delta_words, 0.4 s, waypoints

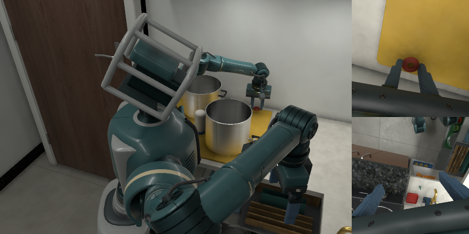R 217 598 521, 0 100 0, -4 0 100, 110. L 357 904 1358, 4 99 12, -96 0 27, 32. Base. Camera 951, -2 57 82, 100 4 0

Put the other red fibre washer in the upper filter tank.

R right 0 L left 35 up 132 near 16 ccw 1 close 6 B500500500
